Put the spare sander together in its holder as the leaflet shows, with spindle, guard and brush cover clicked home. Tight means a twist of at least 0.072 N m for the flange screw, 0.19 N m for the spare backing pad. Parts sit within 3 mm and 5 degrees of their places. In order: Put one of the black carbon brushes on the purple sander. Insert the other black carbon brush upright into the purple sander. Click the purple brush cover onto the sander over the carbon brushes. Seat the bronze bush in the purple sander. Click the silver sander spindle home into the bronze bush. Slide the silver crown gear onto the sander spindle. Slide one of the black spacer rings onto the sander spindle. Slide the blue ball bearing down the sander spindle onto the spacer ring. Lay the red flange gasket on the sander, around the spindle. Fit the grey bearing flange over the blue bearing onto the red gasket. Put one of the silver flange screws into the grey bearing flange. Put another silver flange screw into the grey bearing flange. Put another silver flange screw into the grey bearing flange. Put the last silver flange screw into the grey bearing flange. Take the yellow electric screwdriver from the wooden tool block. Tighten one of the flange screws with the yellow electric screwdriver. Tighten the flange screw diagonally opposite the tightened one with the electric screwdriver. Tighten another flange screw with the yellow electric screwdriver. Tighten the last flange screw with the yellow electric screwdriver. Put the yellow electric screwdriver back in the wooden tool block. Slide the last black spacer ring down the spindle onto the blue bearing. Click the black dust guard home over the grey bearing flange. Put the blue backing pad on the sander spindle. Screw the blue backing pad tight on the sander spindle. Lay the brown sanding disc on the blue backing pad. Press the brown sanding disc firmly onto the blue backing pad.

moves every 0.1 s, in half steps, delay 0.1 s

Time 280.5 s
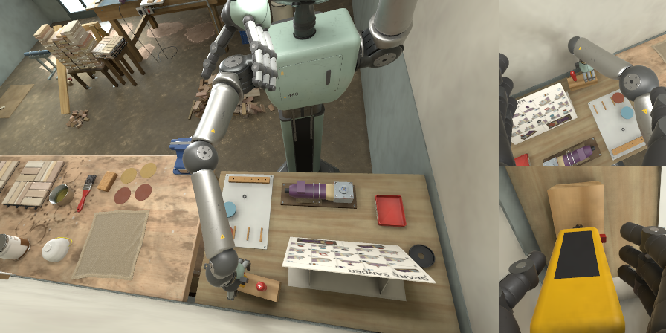C558 R438735270500600500525500597070t500455645i523542647m500543647r477542647e432638341 L473577347465561429416515553126t500576645i523426647m500426647r477426647e566558408

Rt500502500i500498500m500498500r500498500
Rt500505500i500495500m500495500r500495500
hold
Rt500505500i500495500m500495500r500495500
Rt500505500i500495500m500495500r500495500
Rt500505500i500495500m500495500r500495500
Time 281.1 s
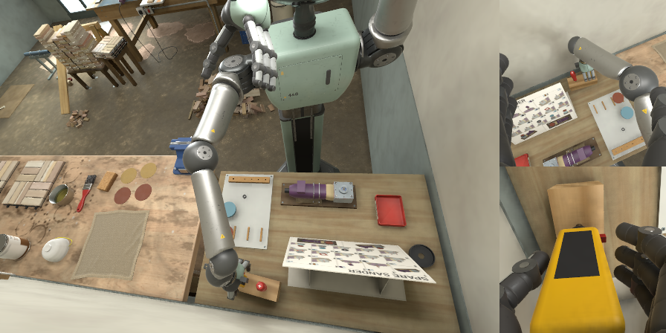C558 R439735270500600500525500597061t500459645i523538647m500538647r477538647e432638341 L473577347465561429416515553126t500576645i523426647m500426647r477426647e566558408

Rt500505500i500495500m500495500r500495500
Rt500505500i500495500m500495500r500495500
Rt500505500i500495500m500495500r500494500
Rt500505500i500495500m500495500r500494500
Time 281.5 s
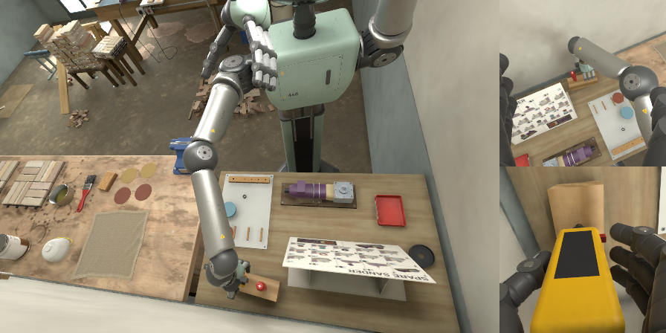C558 R439735270500600500525500597051t500464645i523533647m500533647r477533647e432638341 L473577347465561429416515553126t500576645i523426647m500426647r477426647e566558408

Rt500505500i500495500m500494500r500494500
Rt500505500i500494500m500494500r500494500
Rt500499500i500494500m500494500r500494500
Rt500499500i500494500m500494500r500494500
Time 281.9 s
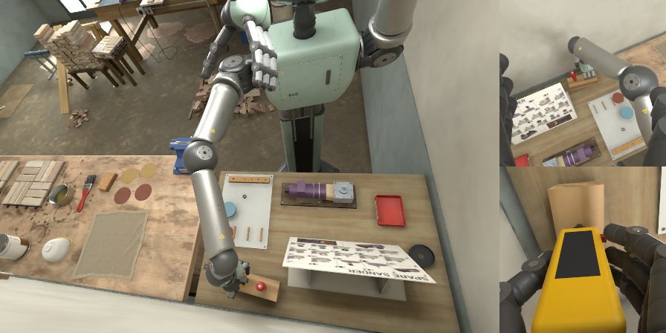C558 R439735270500600500525500597041t500468645i523527647m500527647r477526647e432638341 L473577347465561429416515553126t500576645i523426647m500426647r477426647e566558408

Ri500494500m500499500r500494500
Ri500494500r500500499
Ri500497500
Rt500515497i500494498m500491498r500492498
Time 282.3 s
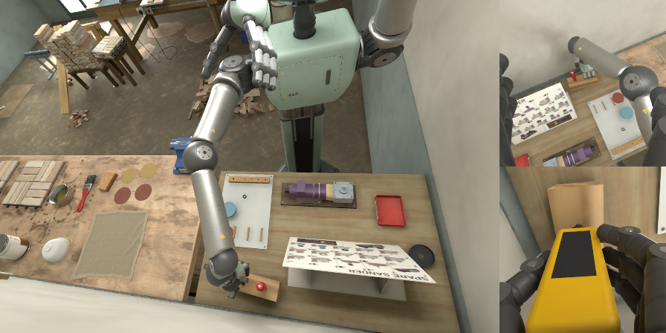C558 R439735270500600500525500597041t500466645i523521647m500524647r477522647e432638341 L473577347465561429417515553126t500576645i523426647m500426647r477426647e566558408

Rt500528491i500487495m500484495r500485495
Rt500525492i500488495m500486496r500486496
Rt500524492i500488496m500486496
Rt500526491i500487495m500485495r500486496
hold
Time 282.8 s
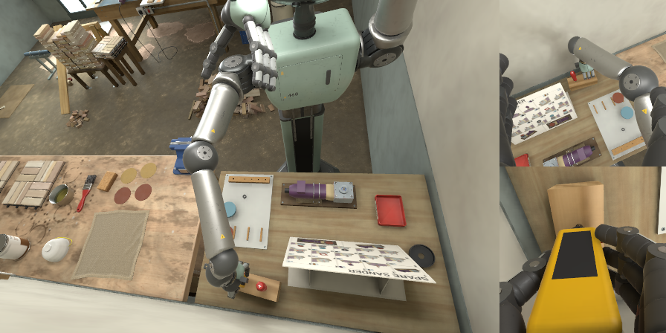C558 R439735270500600500525500597036t500469645i523520646m500523647r477520646e432638341 L473577347465561429416515553126t500576645i523426647m500426647r477426647e566558408

Rt500527490i500486495m500484495r500485495
Rt500528490
R503494503t500529489
R503484503i500485495m500483495r500484495
R503466503t500530488i500485494m500483494r500484494
R501438504t500533486i500483493m500481493r500482493
R503418506t500535485i500482493m500480493r500481493
